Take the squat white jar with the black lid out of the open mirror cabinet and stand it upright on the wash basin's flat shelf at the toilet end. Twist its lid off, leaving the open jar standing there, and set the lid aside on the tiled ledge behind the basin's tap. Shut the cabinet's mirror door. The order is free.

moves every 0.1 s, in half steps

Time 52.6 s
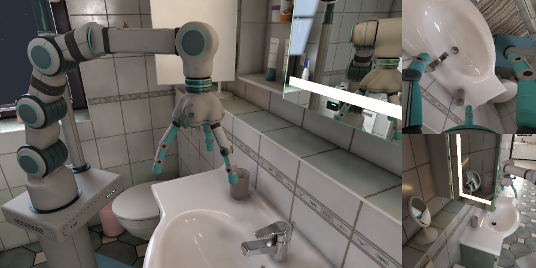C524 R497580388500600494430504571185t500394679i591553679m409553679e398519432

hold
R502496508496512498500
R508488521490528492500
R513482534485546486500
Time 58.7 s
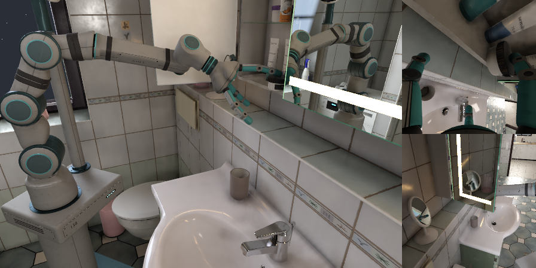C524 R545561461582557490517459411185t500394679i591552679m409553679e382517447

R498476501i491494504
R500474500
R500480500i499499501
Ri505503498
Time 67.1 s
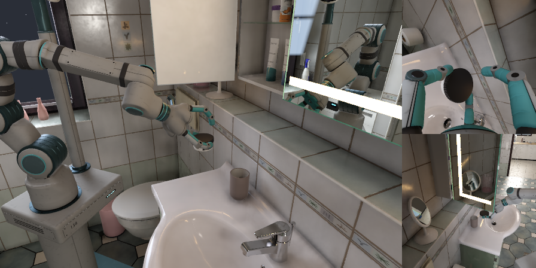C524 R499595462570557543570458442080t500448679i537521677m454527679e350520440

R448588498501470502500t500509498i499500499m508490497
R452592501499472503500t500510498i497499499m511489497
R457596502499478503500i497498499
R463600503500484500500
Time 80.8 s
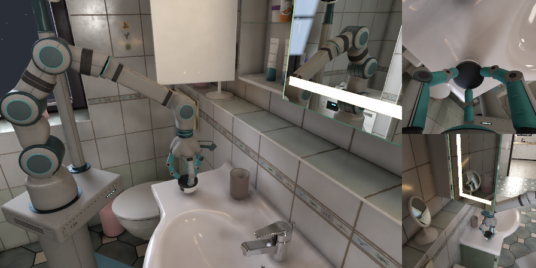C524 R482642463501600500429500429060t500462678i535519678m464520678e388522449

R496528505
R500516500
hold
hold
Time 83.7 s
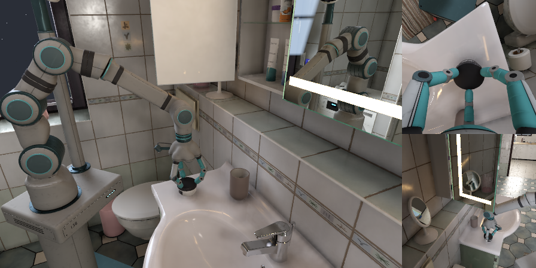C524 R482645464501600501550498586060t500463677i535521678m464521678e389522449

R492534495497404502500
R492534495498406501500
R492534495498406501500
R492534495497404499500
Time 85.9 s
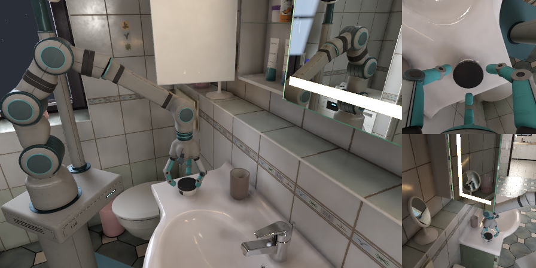C524 R482642463500600500419500558094t500443679i549528679m452528679e389522449

R499452498506530499500t500489500i509505500m490505500
R499462498512560500500
R501470497516578500500
R498480497517584501500
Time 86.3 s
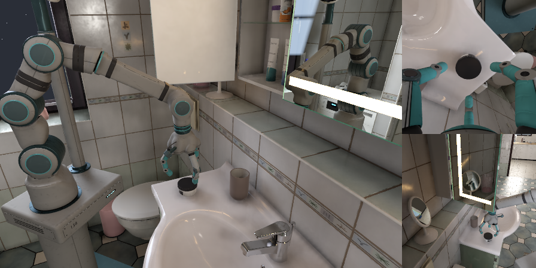C524 R482634463503600509454493589111t500434679i556532678m444532679e384520447

R497486499517586501500
R499486498519586500500
R499486498519586500500
R499488498522584501500
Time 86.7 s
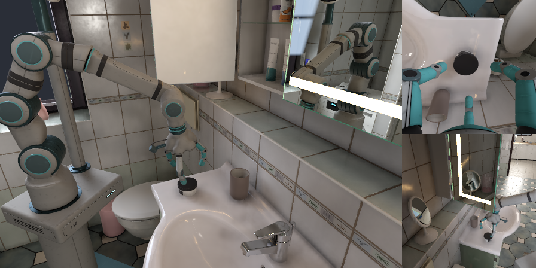C524 R482632463511598517511482598111t500434679i556532678m443532679e378518444

R498490497531582505500
R498492497539578507500
R498496497545574509500
R498498497549572508500
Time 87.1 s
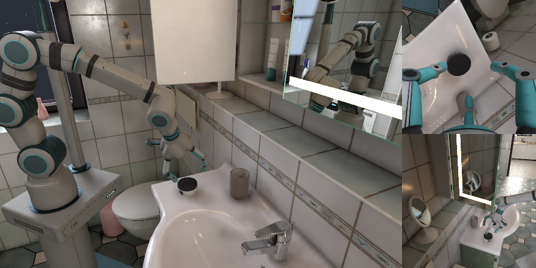C524 R482630463523590537569458559111t500434679i556532678m443532679e372517442

R495500496551572507500
R495500496552568506500
R495506496556558504500
R495512496557548499500e491522496
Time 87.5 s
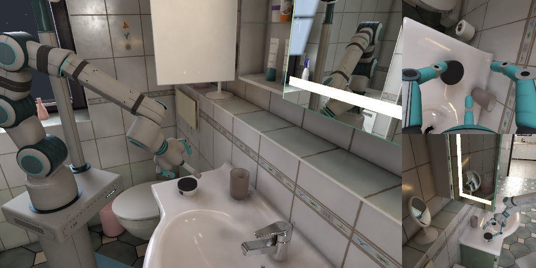C524 R482630463543572555586450499111t500434679i556532678m443532679e367518440

R495516496559534493500
R496520498558524489500
R496522498558518484500
R498530497545512485500
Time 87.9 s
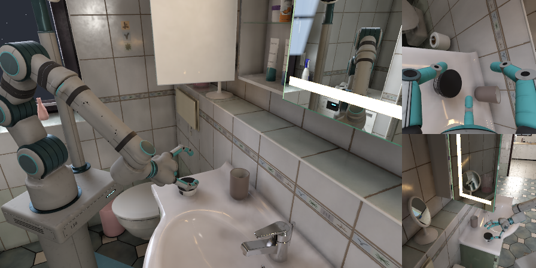C524 R482634463559541569579452461112t500434679i557532678m443532679e373524437

R502542499528506488500
R502546503515502494500
R500540504
R499524503
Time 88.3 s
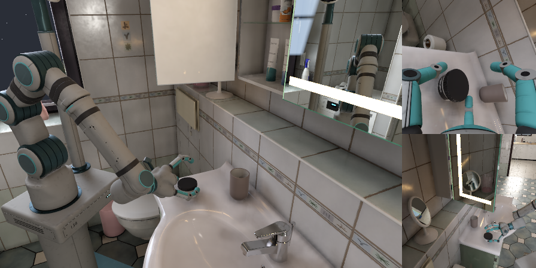C524 R483642464562532572576453455112t500434679i557532678m443532679e385530432

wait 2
R500500500
Rt500504500i497498500m503498500
Rt500512500i489494500m511494500
Rt500512500
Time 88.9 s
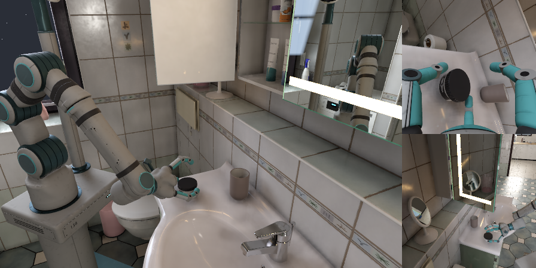C524 R482643464562532572576453455104t500438679i554531679m446531679e386531432

Rt500511500i490494500m510494500
Rt500502500i497498500m503498500
Rt500504499i495497499m506496499
Rt500506498i493496498m509494497
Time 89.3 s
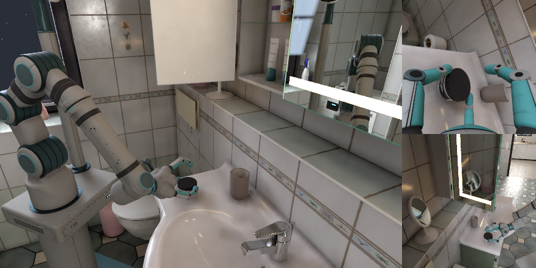C524 R482643464562532572576453456088t500446679i545526678m453528679e385531432

hold
Rt500510498i492496498m511492497
Rm509491498
hold
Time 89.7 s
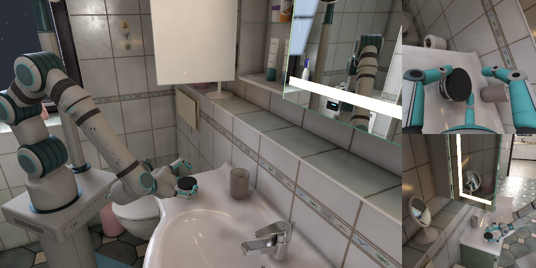C524 R482643464562532572576453456079t500448678i537522676m457529678e385531432

Rm507489498
R500490500
R500480500
R500470500t500507499i501500501m506489498
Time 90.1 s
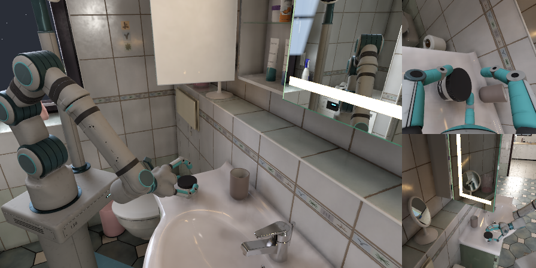C524 R483641464562532572576453455077t500448678i535521676m456529678e384530432

R500464500
R500464500
R500472500m506490499
R500484500t500507499i501501500
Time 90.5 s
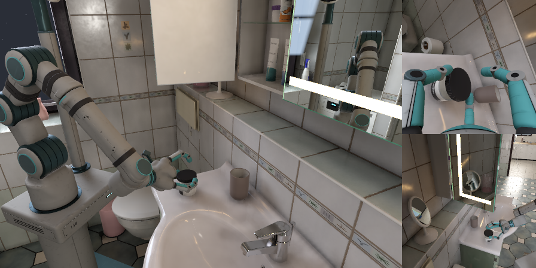C524 R482633464562532572576453455079t500447679i536521677m455527678e378527435

Rm506491499
R500498500i502501500
Rt500506499m506492498
R502498499i502501501m505492498
R504486495i501500500m506492498
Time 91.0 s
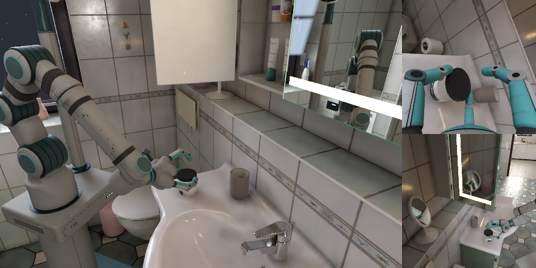C524 R482633464562532572576453456080t500447679i538522677m454527679e378526435

R509466488t500507499i499500500m506491498
R517442481m507491498
R523420472
R527408468
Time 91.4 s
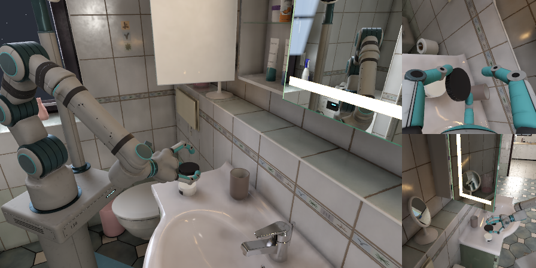C524 R486621460562532572576453455080t500447679i537522677m454527679e372523436

R531408466500502500500i501500500m506492498
R538414462500504500500
R548420455499506498500t500506498m505493498
R557434450499512498500i501501500
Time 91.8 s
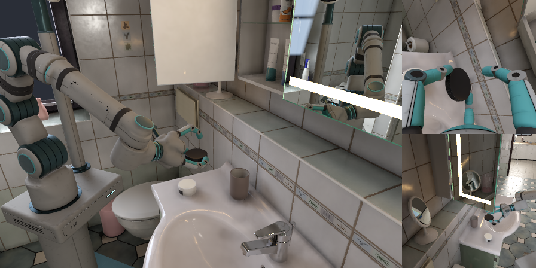C524 R494601451564532570575453454081t500447679i538522677m454527679e369521438

R565446445500516500500m506492498
R570458442500518500500t500507499i498499500m508491498
R574466440500520500500t500509498i496498499m510490497
R575474437500522500500
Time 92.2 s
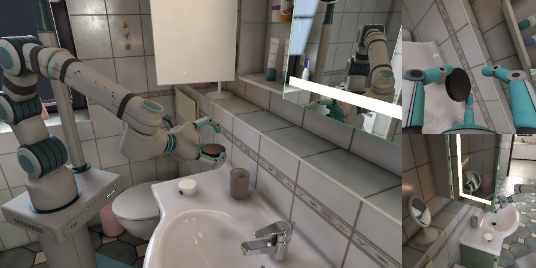C524 R510591438572533561569453445080t500448679i537522677m454527679e375520435

R576474436501522497500
R577474438501524497500t500508499i500499500m508490498
R576474439499524498500t500507499i501500501
R576472439499522498500i502501501m507491498
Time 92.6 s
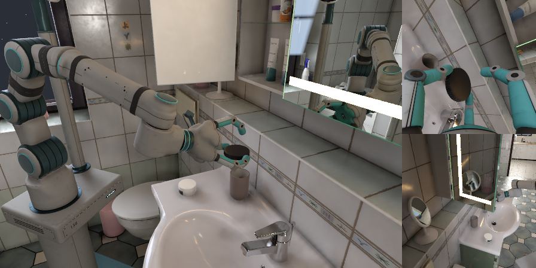C524 R527586424581533549559453434078t500448679i535520677m454527679e383521431

R576474439499522498500t500506499i502501501m506491499
R577476441500524500500i502502501m505492499
R579474442500524500500t500505499i502502500
R581480448499520498500i502501500m505493498
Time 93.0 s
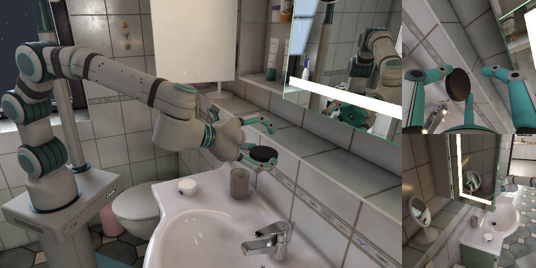C524 R545580410587533536548453426081t500447679i538522678m454527679e393524427

R584488457499516498500i502501500
R586498473499512498500t500506499i500499500m506492498
R587506486499508498500t500508498i498499499m508491497
R585512494i496498499m510490497
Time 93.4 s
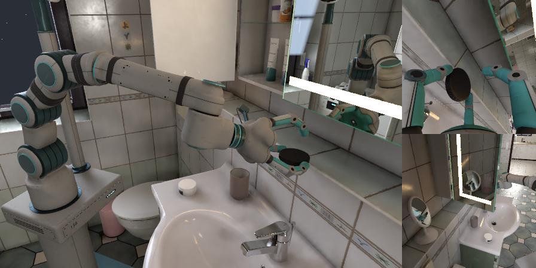C524 R564579403590533529542453422081t500447679i538522677m454527679e407530424

R582514501
R571514507i498499500m509490498
R555512511m508490498
R539510512t500507499i501500500m507491498
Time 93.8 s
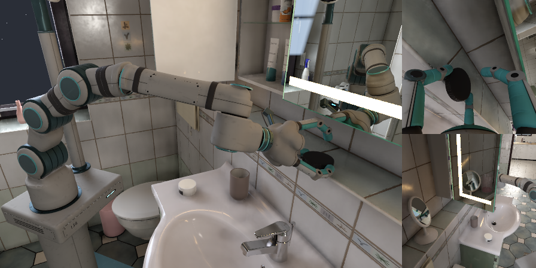C524 R580582403590533528542453422078t500448679i535521677m454527679e419539422

R529506511i502501500
R517504509t500506499i503501500m506492498
hold
hold
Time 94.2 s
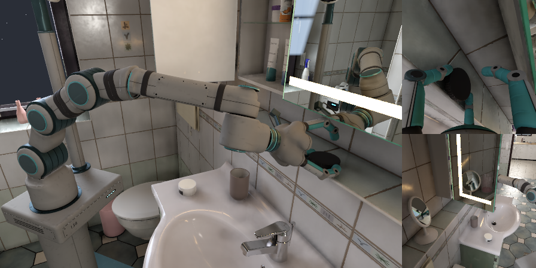C524 R584583405590532528541452422080t500447679i538522677m454527679e422541422

Rt500508498i499500500m507491498
Rt500507499i498499500m507492498
Rt500503500i499500500m503496500
Rt500499500i501500500m499500500
Rt500497500i504502500m497501500
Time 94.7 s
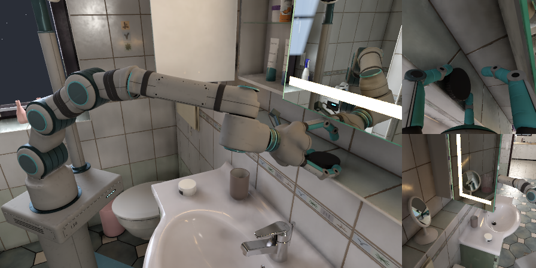C524 R584583405591532528541452422081t500446679i537521677m454528679e422541422

Rt500495500i506503501m496502500
Rt500495500i510506501m495502500
Ri509505502m494502500
Rt500497500i507504501
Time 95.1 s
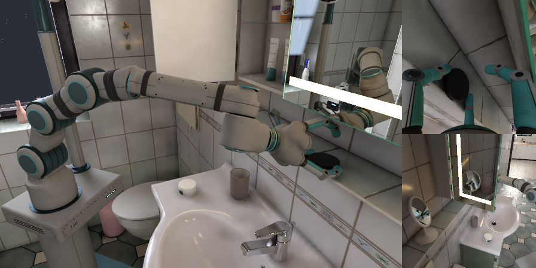C524 R584582405591532528541452422092t500443679i546526679m451530679e422541422

Rt500497500i506504501m495501500
Rt500496500i506504500m494501500
Ri506504500
Rt500495500i506504500
Ri507504500m493500500
R499500498i508504500
R484500493t500494501m492500500
R466500485i508504500
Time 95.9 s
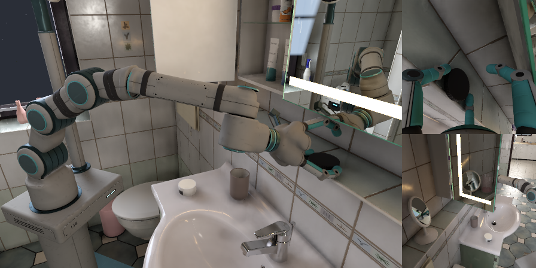C524 R583582405591532527540452422095t500443678i548528679m451531679e422540422

R445498477i508505499m492499500
R434500474t500501501i499500500m499498500
R422500479499498505500t500504500m503498500
R413496486497494511500t500505500m505499500
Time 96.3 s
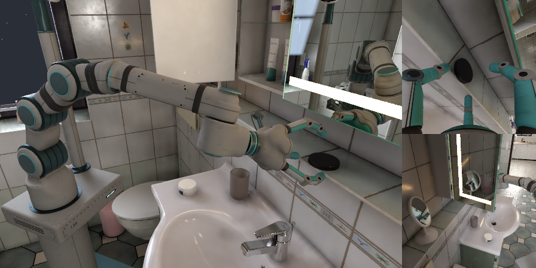C524 R569583400590533527541452422102t500441679i552530679m445529679e411533422

R407488499494490517500t500506500i496497500m505499500
R400488512491486524500t500505500i496497500m505498500
R397486522490486527500t500506500i496497500m505498500
R397488526490486527500t500506500i495497500m504498500
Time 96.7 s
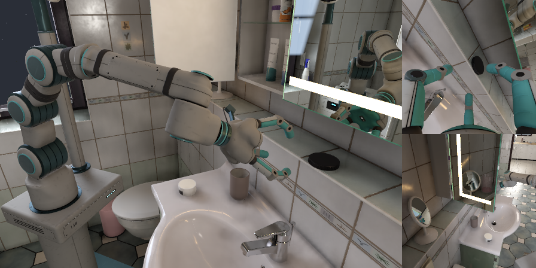C524 R546581402582547532554455429090t500447679i548527679m451528679e397524426

R400490536491486524500t500506500i495497500m504498500
R404492545492488521500t500506500i495497500m504498500
R411494557493490516500t500506500i495497500m504498500
R416496566495494512500t500506500i495497500m504497500
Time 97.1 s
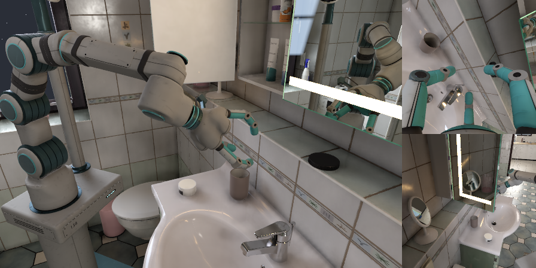C524 R525580411572560535565459436077t500455679i542524679m456526679e381518433

R420500573498496508500t500506500i495497500m504497500
R422500576t500506500i495497500m504497500
R424502580499496503500t500506500i495497500m504498500
R427500580t500506500i495497500m505498500
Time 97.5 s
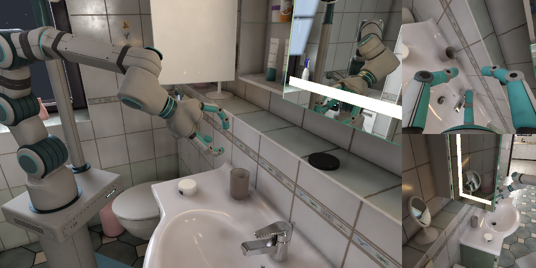C524 R507581428570562536567460438064t500463679i536521679m460522679e362516441

R426502579500496504500t500506500i495497500m505498500
R425502577t500506500i495497500m504498500
R425502577499498503500t500506500i495497500m504497500
R426502579499498503500t500506500i495497500m504497500
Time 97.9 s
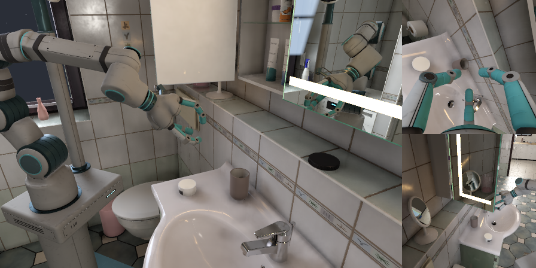C524 R491582445568563537569461439051t500470679i531517679m465520679e341518442

R426502579499496503500t500506500i495497500m504497500
R425502577t500506500i495497500m504498500
R428502575499498503500t500506500i495497500m504498500
R432502573499498503500t500506500i495497500m504498500
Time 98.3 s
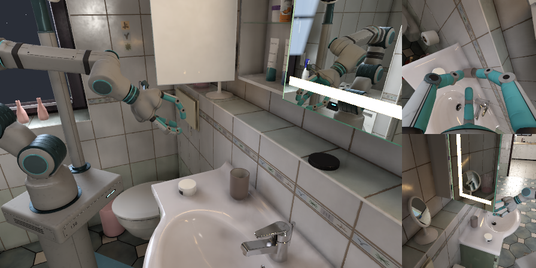C524 R476582460567564537570461440039t500476679i526515679m469517679e321525433

R437502570t500506500i495497500m504498500
R442502567t500506500i495497500m504498500
R448502565501500502500t500506499i495497499m504498500
R458502567499504503500t500506499i494497499m504497500
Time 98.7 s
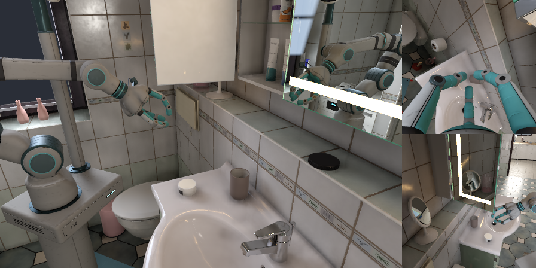C524 R461583477566565537571462440025t500485679i519511679m474515679e315534412

R467500566501506502500t500506500i495497500m504497500e539526424
R471500568503506501500i496498500m505497500e551522440
R476500577503510501500t500505500i496498500m505498500e567512456
R478500585502512499500t500504500i495497500m505498500e582494477
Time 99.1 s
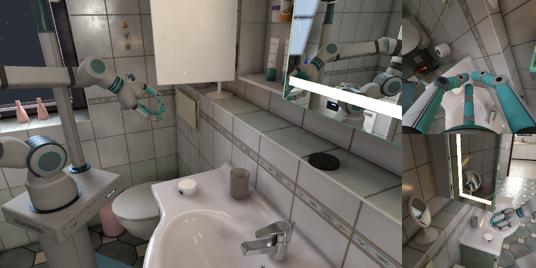C524 R454583493568566532567462436013t500491679i514508679m479512679e327537398

R480496593502514499500i495497500m505497500e589476501
R481488602502518499500t500502500i495497500m505497500
R490464589502522496500i494497500m505497500
R504432562505524492500i494497499m505497499
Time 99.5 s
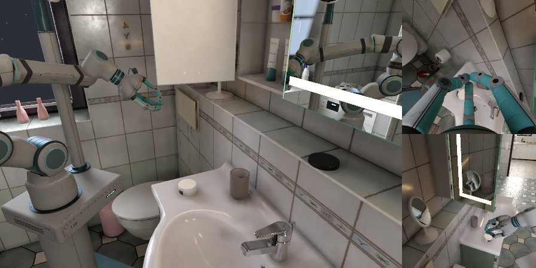C524 R451579513573565522556461427005t500493680i510506680m485509679e346530403

R516410530504522491500m505497499
R523402503503520489500m505497500
R526398489504520486500m504498500
R529400485502520487500m505497500
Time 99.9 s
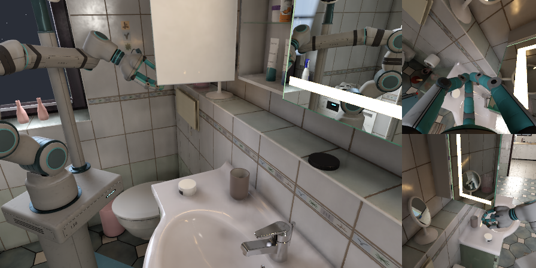C524 R456558515581558510540459418001t500492680i509505681m489506680e351525411

R523416489501516490500m506497499
R518438492502512492500t500505497i492495496m505497497
R511464496t500505497i493496496m504498497
R503486498500502496500
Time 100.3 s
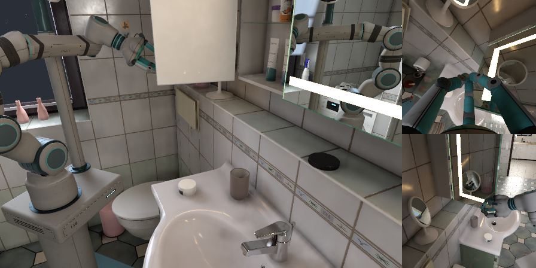C524 R460544513584554504530458414000t500492680i509505681m491505680e352522415

Ri493496496m504498497
Rm505497497
hold
R503502489t500504497
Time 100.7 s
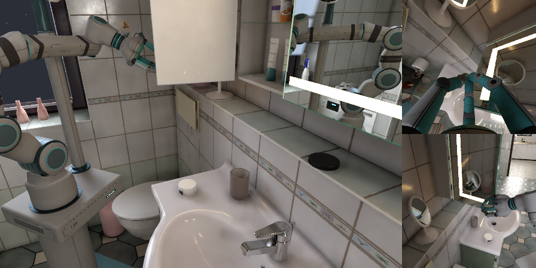C524 R460543513585553503529458414000t500492680i509505681m491505679e352523415

R507502468i493497496
R514500441
R518500417498498501500
R524500402498494501500
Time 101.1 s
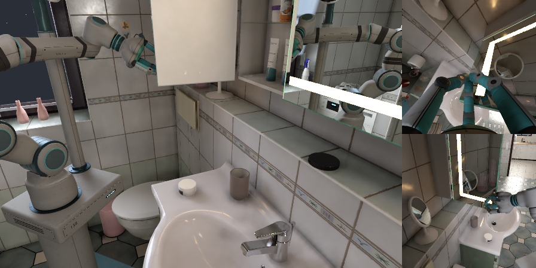C524 R462544503585553503530458414000t500491679i508505680m491505679e346526408

R527500400500492500500m504499497
R535500403500492500500t500504497i494498496
R543500407500492500500
R550498412500492500500
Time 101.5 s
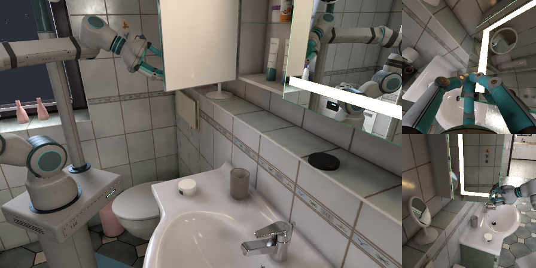C524 R471544480584553510536458417000t500492679i508505680m491505678e330531407

R556498418498494501500
R562500424498494501500t500503498
R568498427500492500500
R577500429499494498500m504499498
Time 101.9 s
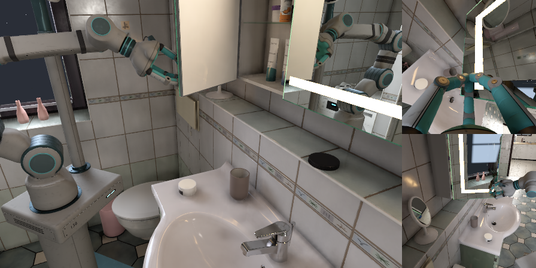C524 R484544463583554515542458419000t500491678i508505680m491505678e324527423

R582498435499494498500
R588500444498492501500
R590500452497492499500
R593500461499492498500i495499497
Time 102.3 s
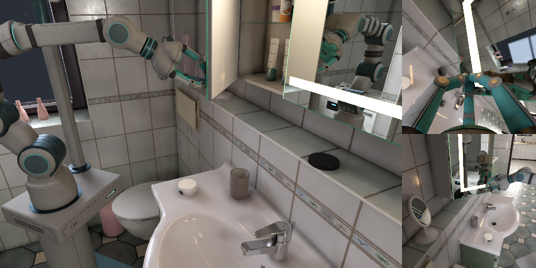C524 R503544450582554520547458422000t500491678i508505680m491505678e340519437

R597500468500492500500
R599502474500494500500
R597502483499494498500
R588500492501492497500
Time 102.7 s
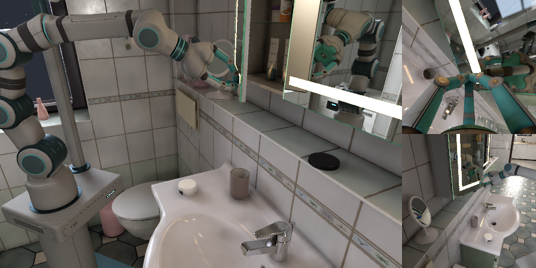C524 R525544445580554525551458425000t500491678i508505679m491505678e363516440

R580500497501494497500
R569498503499494498500
R560498507
R551500507502496499500
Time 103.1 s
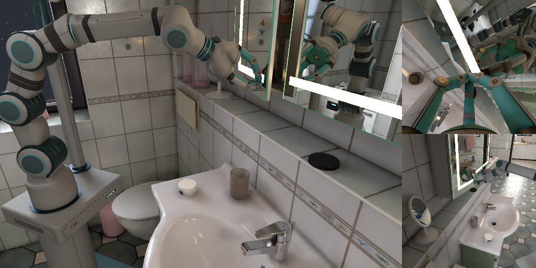C524 R539544445579554528555457428000t500491678i508505679m491505678e380517440

R545500509502496499500
R539500507501496497500t500502499
R535498507
R526500505500498500500
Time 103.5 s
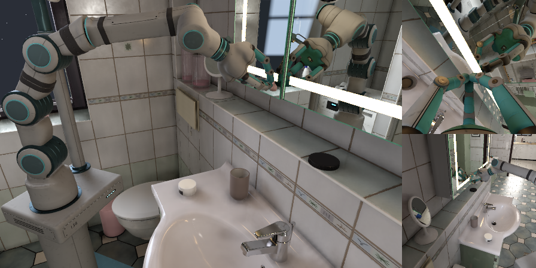C524 R550544447579553531557458429000t500491678i508506679m491505678e390519440

hold
hold
hold
hold
